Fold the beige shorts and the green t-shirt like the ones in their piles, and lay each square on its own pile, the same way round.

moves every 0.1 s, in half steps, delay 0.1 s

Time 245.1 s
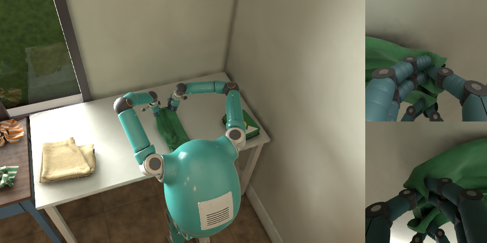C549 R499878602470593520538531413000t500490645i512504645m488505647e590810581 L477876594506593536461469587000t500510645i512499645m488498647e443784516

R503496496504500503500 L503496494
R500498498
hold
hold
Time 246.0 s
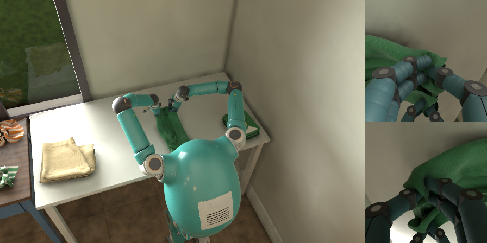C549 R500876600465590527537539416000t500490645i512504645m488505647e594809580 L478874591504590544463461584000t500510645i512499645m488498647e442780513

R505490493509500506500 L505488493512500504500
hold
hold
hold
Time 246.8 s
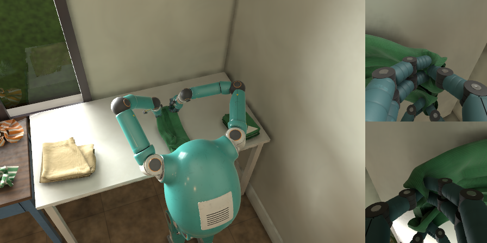C549 R501874598461586532536546419000t500490645i512504645m488505647e597807579 L479872589502586551464453580000t500510645i512499645m488498647e442778511

R503494492502500500500 B458497500
B448496500
B442496500
B440496500
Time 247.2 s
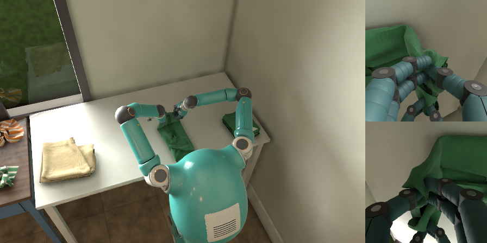C549 R510873581461586533536547419000t500490645i512504645m488505647e604807565 L488871572502586551464453580000t500510645i512499645m488498647e449778496

B442496500
R500500500 B449496500
B459497500
B472498500
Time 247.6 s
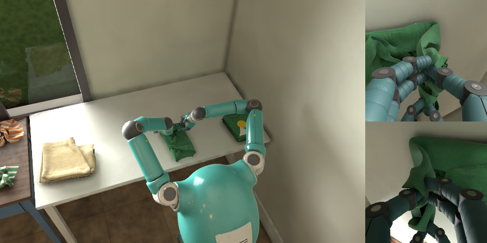C549 R521873559461586533536547419000t500490645i512504645m488505647e615807543 L499871550502586552464452580000t500510645i512499645m488498647e460778474

B486499500
hold
hold
hold
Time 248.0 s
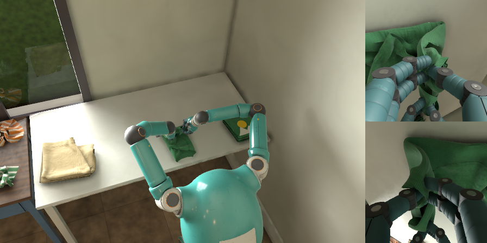C549 R523873554461586533536547419000t500490645i512504645m488505647e619807535 L501871546502586551464452580000t500510645i512499645m488498647e463778467

hold
hold
hold
hold
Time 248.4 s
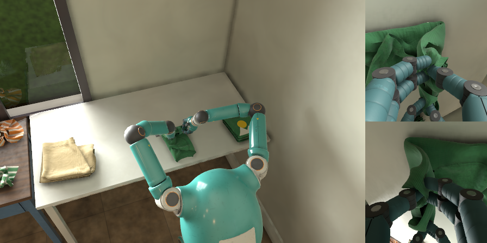C549 R523873555461586533536547419000t500490645i512504645m488505647e619807536 L501871546502586551464453580000t500510645i512499645m488498647e463778467

R503504496502500500500 L503504496502500500500
R505506493504500503500 L506506491504500501500e488508498
R508508489504500503500 L506508489504502501500e484514499
R508510487505498505500 L506510487506502501500e482512497
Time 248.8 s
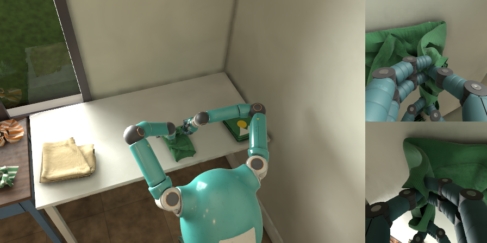C549 R523874553460585534535549420000t500490645i512504645m488505647e619808536 L501872545502585553464451580000t500510645i512499645m488498647e462779467

R508512485507498505500 L509512483508502501500e486514500
R511514482507498505500 L511516480508502501500e484518501
R514518478509498508500 L514516478510502502500e477528502
R514520474511498508500 L514520474514502502500
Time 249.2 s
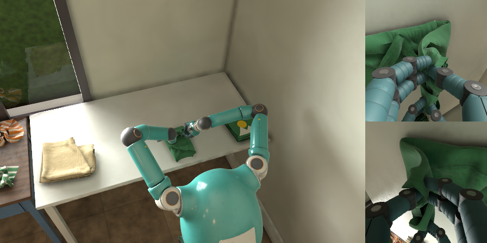C549 R525877550457582538534554423000t500490645i512504645m488505647e622809536 L503875541501582557466446577000t500510645i512499645m488498647e459782467

R517524472511498508500 L515524470514502502500
R517524470513498508500 L517522470514502502500
R517526470513498510500 L517524468514502502500
R517526470511498510500 L517526468516504503500e494534515
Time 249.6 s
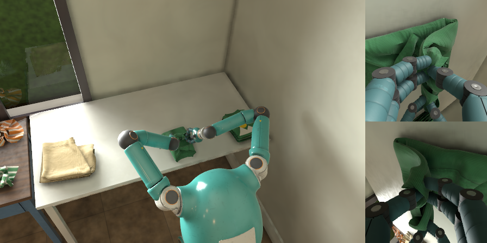C549 R529882543450574545531564429000t500490645i512504645m488505647e627816536 L507880534500575566469437571000t500510644i512499645m488498647e454791469

R515526472511498508500 L515526470514504502500
R514524474511498506500 L513524472512502502500
R512522478509496506500 L512520476510502502500
R511518480507496505500e508522499 L511518480510502502500
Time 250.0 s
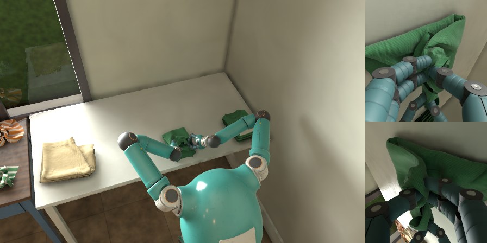C549 R532887537445568549529570435000t500490645i512504645m488505647e630823536 L510885528501568573471430565000t500510644i512499645m488498647e453799472

R509516483505498505500e504520499 L509514483508502501500t500475485
R506512487505500505500e502518500 L506512487506502501500
R506510489 L504510488506502501500
R506510491504498503500 L504510490
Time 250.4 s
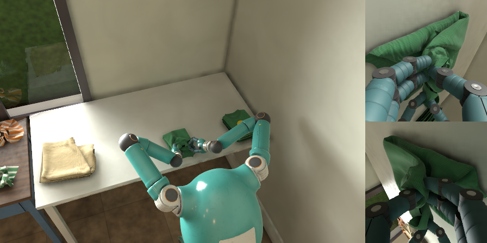C549 R534890534443564551527573438000t500490645i512504645m488505647e631826536 L511888526501565576473427562000t500510644i512499645m488498647e453803474

L503504494502500500500
hold
R500500500 L500500500
hold
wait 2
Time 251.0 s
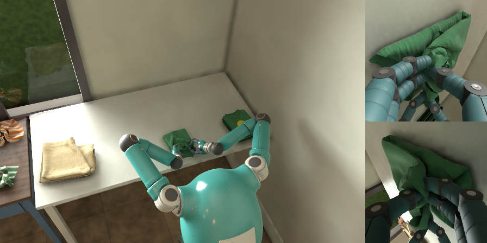C549 R534890534442563551527574439000t500490645i512504645m488505647e631828536 L512889525501564577473426561000t500510644i512499645m488498647e453805475

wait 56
Li500517490m500522487
Rt500521488i500488493m500482490 Lt500480488i500512493m500516490
Rt500505496i500502499m500499497 Lt500496496i500496499m500499497
Rt500489500i500516501m500515499 Lt500511501i500481502m500482500
Rt500485501i500519502m500519500 Lt500516502i500478502m500479501
Rt500483502i500519502m500520501 Lt500518503i500480502m500478501
Rt500491501i500509501m500510501 Lt500509501i500490500m500489500
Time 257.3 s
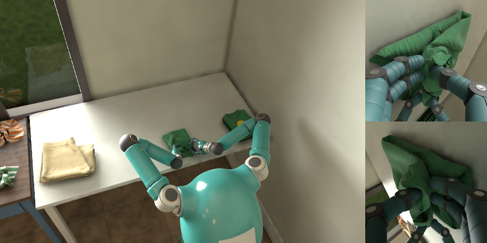C549 R534890534442563551527574439015t500483645i512516646m488515646e631828536 L512889525501564577473426561014t500517645i512485646m488486646e453805475

Rt500497500m500503500 Lt500503500i500497500m500496500
hold
Rt500501500 Lt500499500m500501500
hold
R500498498498500500500i500499500 L500498498
R503498496496500497500 L501496496498500498500
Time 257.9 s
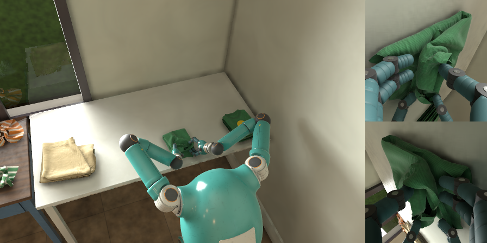C549 R534891534442563551527574439032t500475645i512524647m488525647e631828536 L512889525501564577473426561032t500525646i512476647m488476647e453805475

R505496495496500497500 L501494492494500497500e501484496
R505494493494500497500 L502494490492500497500
R506492491492502497500 L504494488492500497500
R508492487491502494500 L502494486490500496500
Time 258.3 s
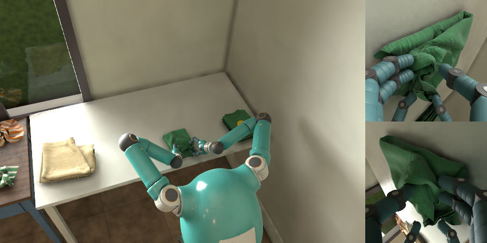C549 R535889532443567548528571435032t500475645i512524647m488525647e632825536 L512887522503567574471429565032t500525646i512476647m488476647e453802473

R510492487489500494500 L502492486488500496500
R510490487489500494500 L503490484486500496500
R510492489489500494500 L503492484488498496500
R508494489489500494500 L503494484488498496500
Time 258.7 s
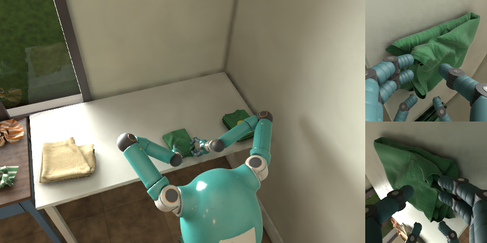C549 R537888529446572544531565431032t500475645i512524647m488525647e633822535 L513886519504572569469435570032t500525646i512476647m488476647e452799471

R508496491490502496500 L502496486490500496500
R507498493492502497500 L500496490492500497500e502480490
R507498495492500497500e500484498 L499498494492500499500e501482494
R505498497494500497500 L501498496494500499500e503492496
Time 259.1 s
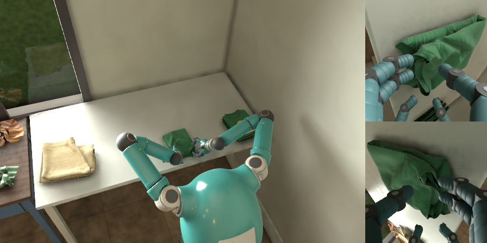C549 R539887527449577539532559426032t500475645i512524647m488525647e634820535 L513885516506577564467441574032t500525646i512476647m488476647e451795469

L500498498
hold
hold
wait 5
R500492500498500498500 L500496500496500499500
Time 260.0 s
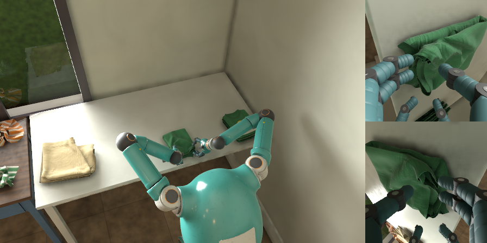C549 R539887527450578538533557425032t500475645i512524647m488525647e634818534 L513885516506578562467443575032t500525646i512476647m488476647e451794468

R500486502495502495500 L500490502494500497500
R501482504493502493500 L501484504492500497500
R503480507491502491500 L503480507490500496500
R505476509490504488500 L505476509488500496500
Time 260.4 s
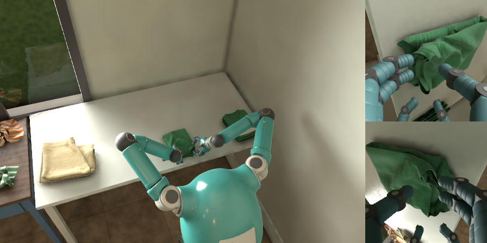C549 R540885528452580536534554423032t500475645i512524647m488525647e633814534 L513883516507580560466446577032t500525646i512476647m488476647e451791467

R504472513488506486500 L506474513487500494500
R504470515487506482500 L507474517483500493500e518460487
R505472519487504480500 L507474521481500491500e522458487
R504474523487504480500 L510474526481500491500e523468494
